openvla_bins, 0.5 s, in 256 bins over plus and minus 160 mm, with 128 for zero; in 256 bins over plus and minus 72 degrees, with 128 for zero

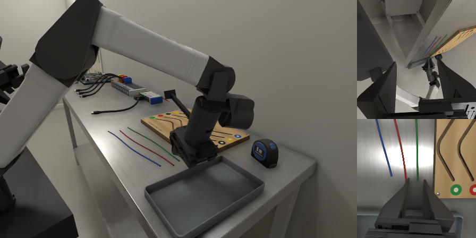R -1 83 532, -21 74 64, 86 -18 49, 26. L -518 -60 668, 75 66 6, 49 -61 62, 75. Camera 319, 2 -93 -38

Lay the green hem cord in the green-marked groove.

124 145 143 128 127 127 88 128 128 128 128 128 128 255
